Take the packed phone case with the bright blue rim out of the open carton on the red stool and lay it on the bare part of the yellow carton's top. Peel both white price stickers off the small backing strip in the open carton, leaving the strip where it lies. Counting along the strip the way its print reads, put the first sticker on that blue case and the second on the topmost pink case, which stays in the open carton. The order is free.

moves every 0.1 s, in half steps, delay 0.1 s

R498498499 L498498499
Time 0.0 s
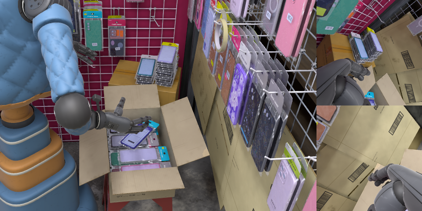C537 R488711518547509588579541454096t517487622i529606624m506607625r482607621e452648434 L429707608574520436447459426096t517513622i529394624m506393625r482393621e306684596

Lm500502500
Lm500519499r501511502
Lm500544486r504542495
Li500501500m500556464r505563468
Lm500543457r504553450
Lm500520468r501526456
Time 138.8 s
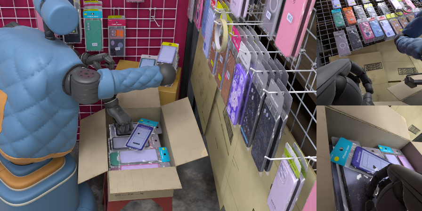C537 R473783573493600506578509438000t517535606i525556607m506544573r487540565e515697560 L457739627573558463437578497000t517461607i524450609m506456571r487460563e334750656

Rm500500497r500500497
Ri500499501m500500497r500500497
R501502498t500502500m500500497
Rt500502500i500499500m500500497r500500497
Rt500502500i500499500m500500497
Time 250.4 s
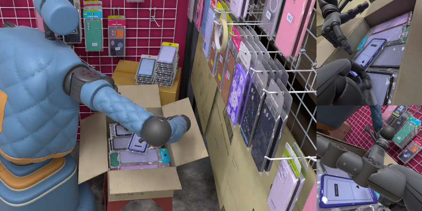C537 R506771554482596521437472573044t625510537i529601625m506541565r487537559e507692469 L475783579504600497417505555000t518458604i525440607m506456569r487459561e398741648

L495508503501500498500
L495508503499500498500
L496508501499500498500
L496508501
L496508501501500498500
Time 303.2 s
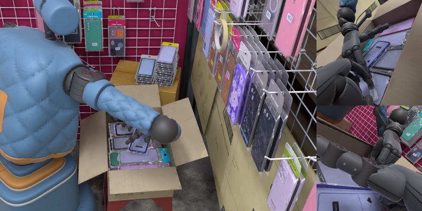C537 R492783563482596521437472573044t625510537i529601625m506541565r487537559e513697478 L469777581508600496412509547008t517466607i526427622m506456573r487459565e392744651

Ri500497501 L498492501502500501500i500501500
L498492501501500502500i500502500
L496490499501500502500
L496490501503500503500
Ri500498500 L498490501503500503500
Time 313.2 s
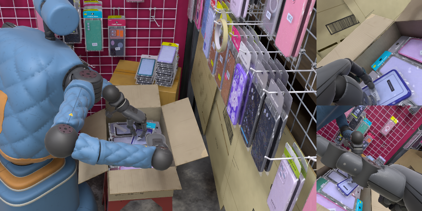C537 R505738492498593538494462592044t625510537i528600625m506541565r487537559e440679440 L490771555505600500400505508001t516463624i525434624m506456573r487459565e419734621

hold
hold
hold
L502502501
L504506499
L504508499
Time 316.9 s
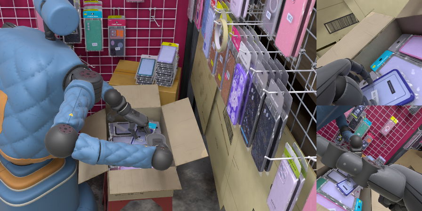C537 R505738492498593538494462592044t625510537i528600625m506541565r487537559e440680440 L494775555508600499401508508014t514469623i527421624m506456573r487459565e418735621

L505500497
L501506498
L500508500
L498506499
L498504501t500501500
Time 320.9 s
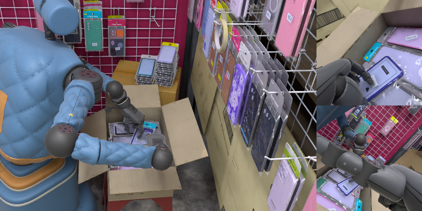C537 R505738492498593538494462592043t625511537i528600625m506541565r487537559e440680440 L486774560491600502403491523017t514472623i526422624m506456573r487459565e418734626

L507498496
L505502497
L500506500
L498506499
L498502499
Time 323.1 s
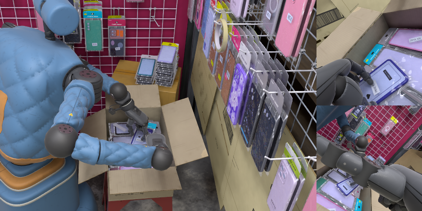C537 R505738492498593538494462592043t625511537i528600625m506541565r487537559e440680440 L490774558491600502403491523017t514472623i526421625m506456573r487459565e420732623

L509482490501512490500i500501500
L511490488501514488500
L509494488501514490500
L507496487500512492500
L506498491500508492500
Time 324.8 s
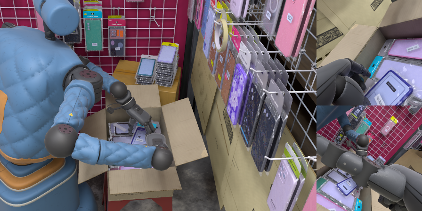C537 R505738492498593538494462592043t625511537i528600625m506541565r487537559e440680440 L494770554503600503407502536083t517505624i529396624m506414624r487460566e421730623

Lm500493500
Lm500497500
hold
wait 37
L498512499502498501500t500498501i500501501m500502500
L501528498501496502500
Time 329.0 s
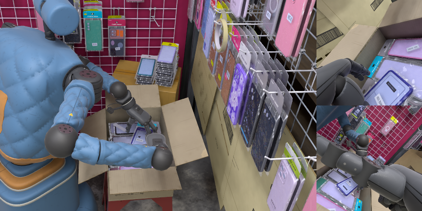C537 R505738492498593538494462592043t625511537i528600625m506541565r487537559e440680440 L494770554503600503407502536096t517513621i529394624m506393625r487459567e421730623

L501530498
L498524499500498500500
L498518499
L498514499
L498510499
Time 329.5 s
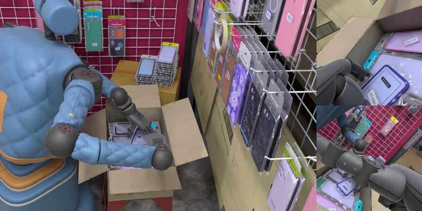C537 R505738492498593538494462592043t625511537i528600625m506541565r487537559e440680440 L494778554502600504406501534096t517511622i529397625m506395625r487459567e420733621

L498508499
L498504499
hold
Lt501499500
Li500498499
Lt501492502i500501500m500502500
Lt501489502i500503500m500505500
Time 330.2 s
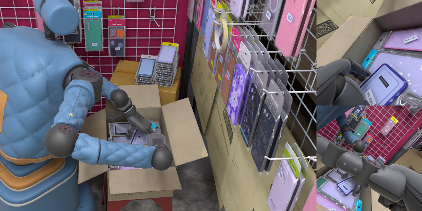C537 R505738492498593538494462592043t625511537i528600625m506541565r487537559e440680440 L495780554502600504406501534096t516512622i529397624m506395625r487459567e420734620

Li500503500
Li500502499m500505500
Lt501496501i500496499m500505500
Lm500505500
Lm500505500
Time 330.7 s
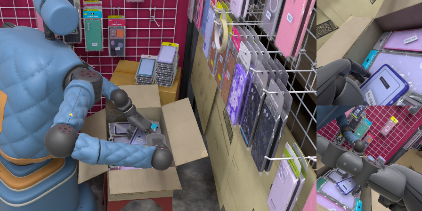C537 R505738492498593538494462592043t625511537i528600625m506541565r487537559e440680440 L495779554502600504406501534090t516507623i528400625m506402625r487459567e420733620

Lm500505500
hold
Lt501495501m500501500
Lt501490502i500503501m500502500r500500499
Lt501486502i500505501m500504500r500500497
Lt501485502m500506500
Li500504501r500500497
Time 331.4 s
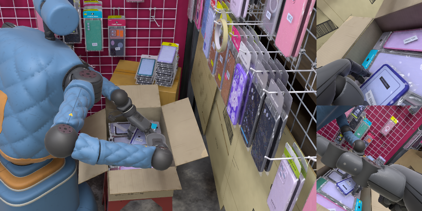C537 R505738492498593538494462592043t625511537i528600625m506541565r487537559e440680440 L495779554502600504406500534088t516506623i529399625m506404624r487459565e420733620

Lt501486502i500504501m500507500r500500497
L497506503m500508500r500500497
Lr500500497
hold
Lr500500497
hold
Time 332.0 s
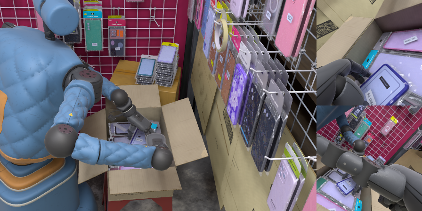C537 R505738492498593538494462592043t625511537i528600625m506541565r487537559e440680440 L495779554502600504406500534087t516505623i528400625m506404624r487459560e420733620

hold
Lr500499498
hold
hold
Li500503501r500498499
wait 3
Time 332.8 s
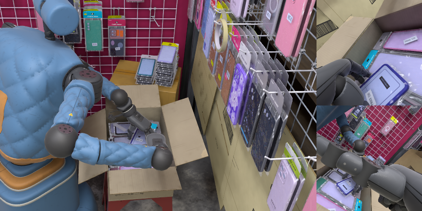C537 R505738492498593538494462592043t625511537i528600625m506541565r487537559e440680440 L494779554502600504406500534087t516505623i528400625m506404624r486457556e420733620

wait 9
L497498503
L497490505
L497484503
L496478501t500488501
L496478501
L496480501e507488506
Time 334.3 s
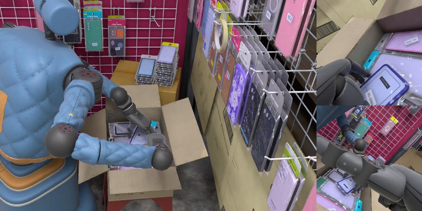C537 R505738492498593538494462592043t625511537i528600625m506541565r487537559e440680440 L494777555502600504406501534086t516505623i528400625m506404624r486457556e420733621

L498486501
hold
hold
L496476501
L495454505503498497500
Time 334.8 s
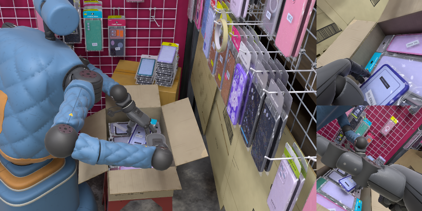C537 R505738492498593538494462592043t625511537i528600625m506541565r487537559e440680440 L494774555502600504406501534086t516505623i528400625m506404624r486457556e421731622

L493436511503496495500
L491430518504494493500e514462526
L484438539506490493500e511456546
L478452558506486491500e496472555
L475466570506486491500e483490558
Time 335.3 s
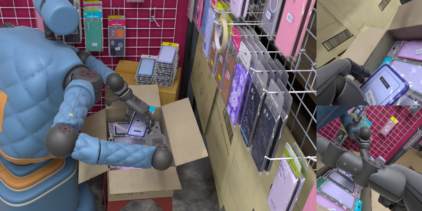C537 R505738492498593538494462592043t625511537i528600625m506541565r487537559e440680440 L492759560507599508405504529086t516505623i528400625m506404624r486457556e423724629

L475478570506486493500e478498554
L480486559503488495500
L485488542503492495500
L491492520t499488502i501502501
L497496505502498501500
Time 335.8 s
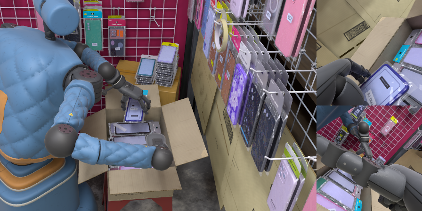C537 R505738492498593538494462592043t625511537i528600625m506541565r487537559e440680440 L487753577513598513402511518086t516505623i528400625m506404624r486457556e417723643

hold
L498498499
hold
hold
Le495514495
Le487540480
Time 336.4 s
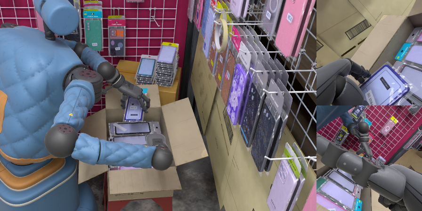C537 R505738492498593538494462592043t625511537i528600625m506541565r487537559e440680440 L487753578513598514402510517086t515505623i528401626m506404624r486457556e418723642

Le481558468
Le479560463
Lt502488501i501501500e478556459
Le479552455
Le478550451
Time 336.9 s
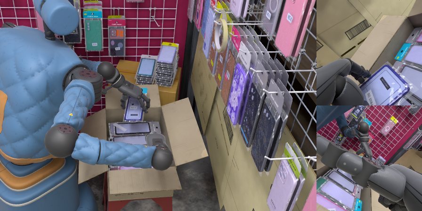C537 R505738492498593538494462592043t625511537i528600625m506541565r487537559e440679440 L487753578512598514402510518086t515505623i528401626m506404624r486457556e413736634

Le478546449
Le477540446
Le478536443
L498498501e482528450
Le490514475
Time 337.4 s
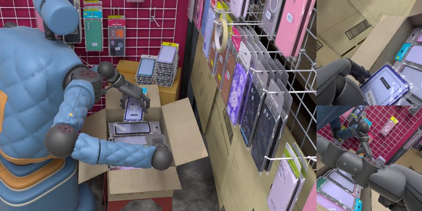C537 R505738492498593538494462592043t625511537i528600625m506541565r487537559e440680440 L486753577512598513402510518086t516505623i528401626m506404624r486457556e407748619

hold
hold
hold
L493482519e508486533
L485468540502500501500e516472566
L479464563e511462592
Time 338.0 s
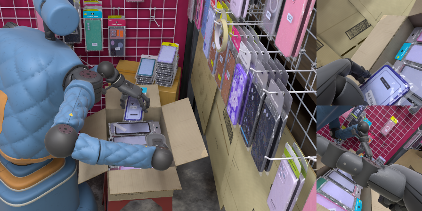C537 R505738492498593538494462592043t625511537i528600625m506541565r487537559e440680440 L486752579513598514402510518086t516505623i528401626m506404624r486457556e406749618

L475464580501498502500t500487502i501500500e500454610
L469472593e484450618
L466482597499500502500e464462606
L468488597499500504500e452482580
L470490591e449494559
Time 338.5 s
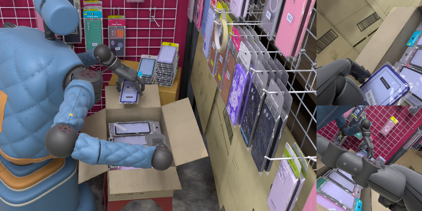C537 R505738492498593538494462592043t625511537i528600625m506541565r487537559e440680440 L479744602511598515402509517086t516505623i528401626m506404624r486457556e403738647

L475492572e458496543
L482494551
L498496501500500500500
hold
hold
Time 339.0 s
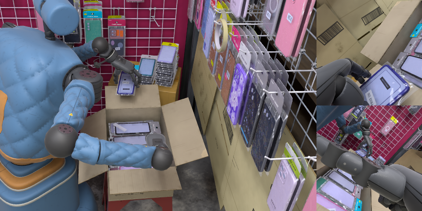C537 R505738492498593538494462592043t625511537i528600625m506541565r487537559e440680440 L475743613510599514402507517086t516505623i528400626m506404624r486457556e397737655

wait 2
L498496499
Le502512486
Le501518480
L499500498
hold
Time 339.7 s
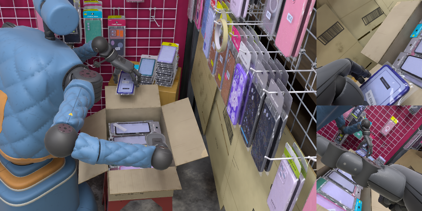C537 R505737492498593538494462592043t625511537i528600625m506541565r487537559e440679440 L475743613510599514402507517086t516505623i528400626m506404624r486457556e397739652

hold
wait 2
L498498501
L495500517
L488504546499500502500
L480508577501500504500
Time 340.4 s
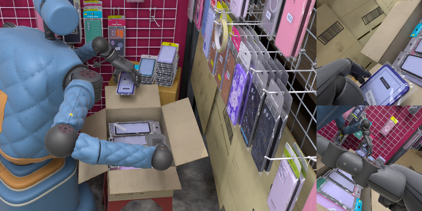C537 R505738492498593538494462592043t625511537i528600625m506541565r487537559e440680440 L475744615510598514402507517086t516505623i528400626m506404624r486457556e396740653

L472508600501502504500
L464504613501500504500
L499496498500500500500
R498496501 L498498499500500500500
hold
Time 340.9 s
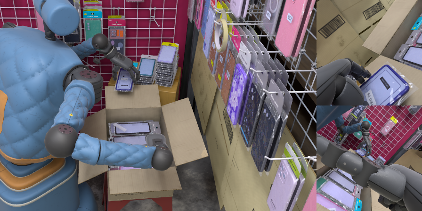C537 R505738492498593538494462592043t625511537i528600625m506541565r487537559e440679440 L473745623508599514402505518086t516505623i528400626m506404624r486457556e391740657

L497496503
hold
L498496499e502504494
Le504512486
R498498501 L499498498e503516482
